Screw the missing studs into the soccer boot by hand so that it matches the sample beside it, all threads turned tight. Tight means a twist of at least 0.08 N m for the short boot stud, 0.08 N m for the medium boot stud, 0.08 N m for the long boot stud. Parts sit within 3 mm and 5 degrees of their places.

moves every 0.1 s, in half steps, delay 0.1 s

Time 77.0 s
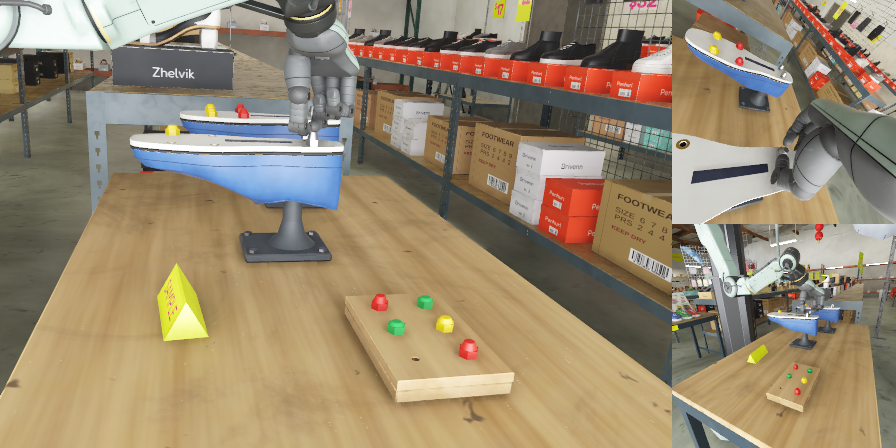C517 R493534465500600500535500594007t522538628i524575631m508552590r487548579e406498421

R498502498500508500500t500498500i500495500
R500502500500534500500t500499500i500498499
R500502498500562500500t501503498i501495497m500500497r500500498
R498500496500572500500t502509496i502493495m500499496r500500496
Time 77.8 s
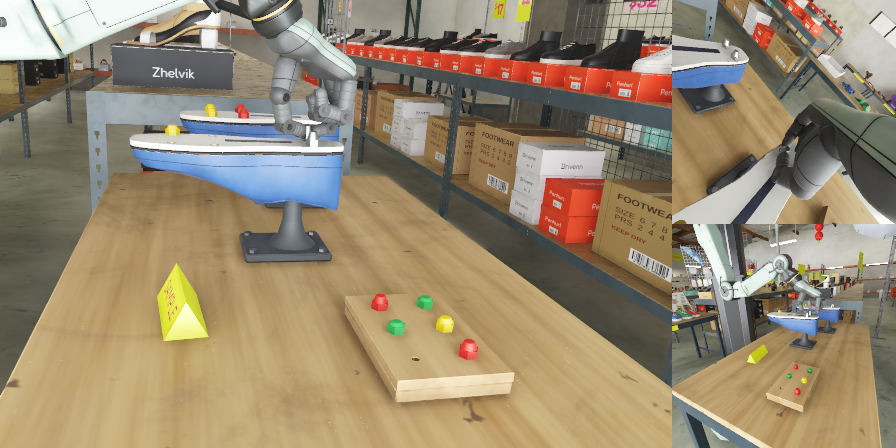C517 R493534464499600500585501553002t523540628i525571631m508552585r487548575e392503422

R496500500500566500500i501489495m500500496r500501497
R496500500498566500500
R498500500498566498500m500500496r500501497
R496500500498568500500
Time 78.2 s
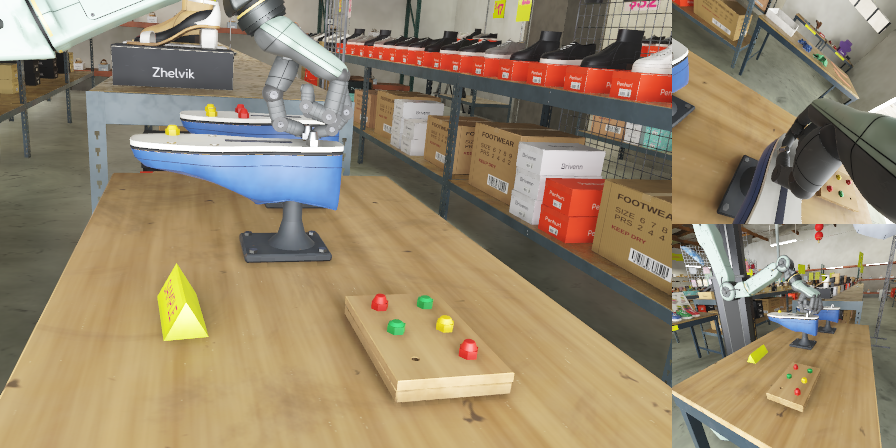C517 R493534464499600500600501505002t523540628i524571631m508552580r487549571e389504424

R496500502500572500500t500509496m500501497r500501497
R498500502500576500500
R498500502498578500500
R498500502498564500500i502490494m500501499r500501499
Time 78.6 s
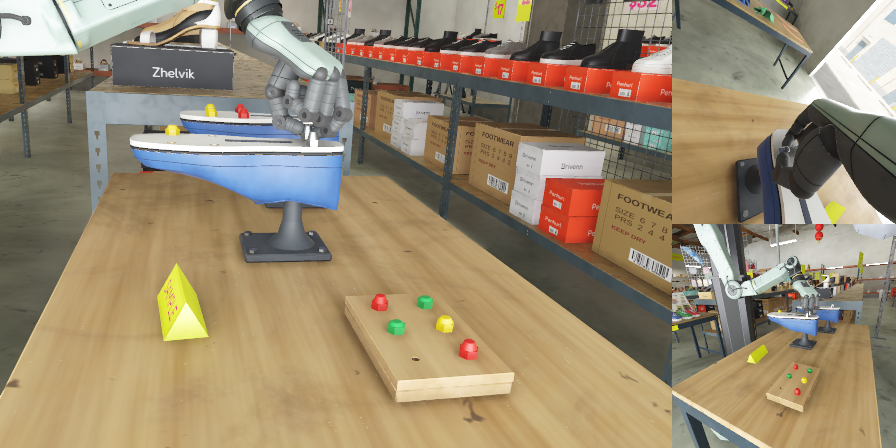C517 R492534464500600501588501452002t523540628i524570631m508553576r487550568e393502431

R500500502498532500500
hold
R500500500500502502500
hold
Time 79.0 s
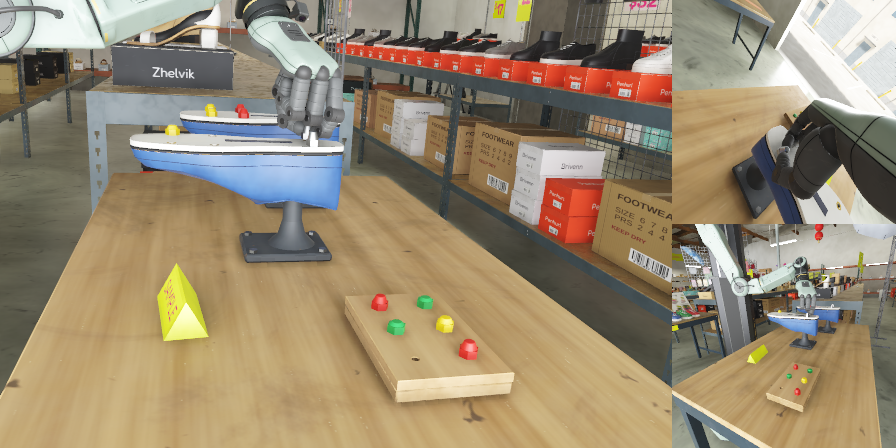C517 R492534464500600500570500429003t523540628i524570631m508554575r487551567e398499436

R500500500500500500500
Rt500505498i501494497
R500496500500498500500t500501500i500499500
R502496500500482500500t500499500i500501500
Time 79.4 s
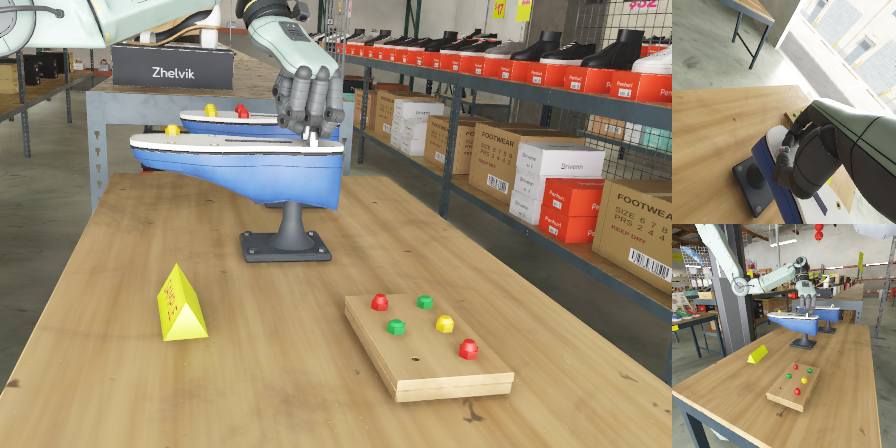C517 R492534464500600500570500428003t523540628i524570631m508554575r487551567e399499436

R502496500500450500500
R502498500500430500500t500498500i500502500
R502500498502424500500i500502500
R502500498502426500500t500497500i499504500m500500501r500499501
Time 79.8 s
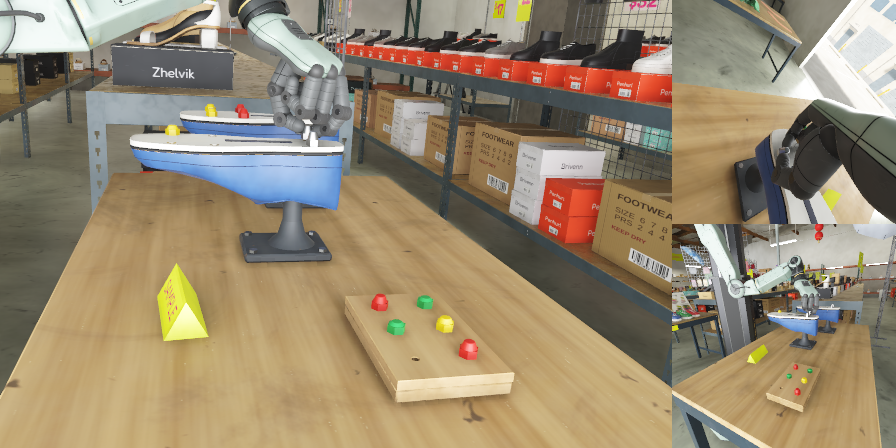C517 R492534464499600499589500455004t523539628i524572631m508554575r487551567e394502431

R502500500502430500500t500498500i499504499m500499506r500498505
R502500502502432498500t500499500m500498509r500497507
R502500500502434498500m500498509r500498508
R500500500502434500500m500500507r500499507
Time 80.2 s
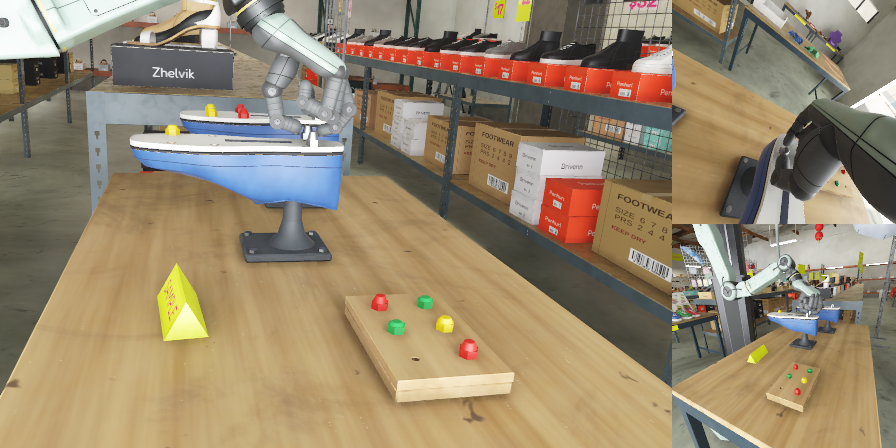C517 R493534464499600499600501508008t522537628i523576631m508552581r487549572e389504424

R502500500502434500500m500501505r500500505
R502500500502436500500i500499500
R502500502502434500500
R502500502500432500500r500500501
